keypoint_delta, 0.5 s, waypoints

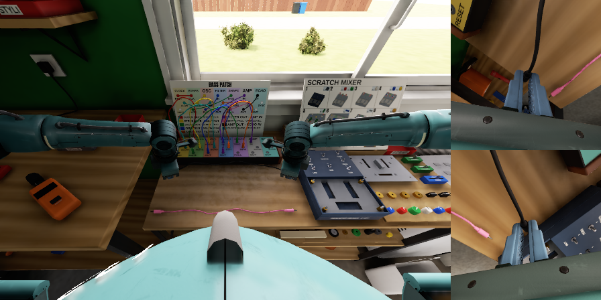R 228 457 324, 22 96 14, 39 -22 89, 9. L -199 456 323, -21 97 13, 38 20 -91, 9. Base. Head 0 46. Camera 559, 0 72 70, 100 0 0

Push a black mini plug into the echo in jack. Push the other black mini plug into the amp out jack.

R523487491438496547439500525 L475487492564495545563499524 B500500500 E500500
